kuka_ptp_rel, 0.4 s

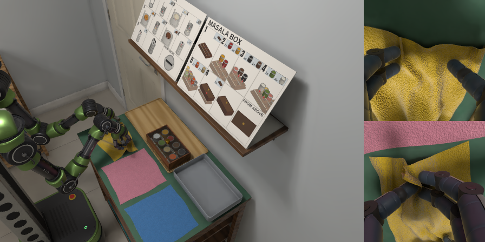R joints -15 9 122 -12 -93 -165, 514 -127 52, -3 0 -100, -100 7 3, 0, tips 0 -15 143, 12 2 143, -12 -3 145. L joints -25 8 116 -19 -84 -157, 527 55 27, 7 0 -100, 100 4 7, 58, tips 0 38 146, 12 -37 147, -12 -38 147. Torso joints 509. Base. Camera 228 -1177 1343, 38 58 -72, 84 -55 0

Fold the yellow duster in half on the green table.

L: PTP_REL {A1 -0.04, A2 -0.23, A3 -0.20, A4 -0.04, A5 0.40, A6 0.17}
L: GRIP(60.5)
L: SET_thumb({thumb_x 0.0, thumb_y 2.1, thumb_z 0.0})
L: SET_index({index_x 0.0, index_y -1.9, index_z 0.0})
